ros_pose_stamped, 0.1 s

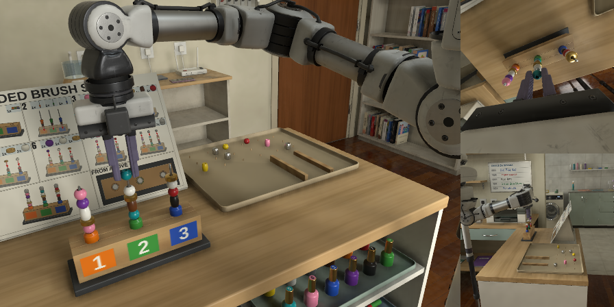R 536 413 175, 2 -2 -100, -13 -99 2, 18. Base. Camera -18 516 426, 81 -44 -39, -49 -87 -3
pose: {position: {x: 0.5356, y: 0.4128, z: 0.1750}, orientation: {x: 0.998, y: -0.065, z: 0.008, w: 0.009}}
gripper: {position: 0.0178}
base: {forward: 0.0000, left: 0.0000, turn_left: 0.000}

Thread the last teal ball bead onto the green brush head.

pose: {position: {x: 0.5356, y: 0.4128, z: 0.1662}, orientation: {x: 0.998, y: -0.065, z: 0.008, w: 0.008}}
gripper: {position: 0.0126}
base: {forward: -0.0001, left: 0.0002, turn_left: 0.000}
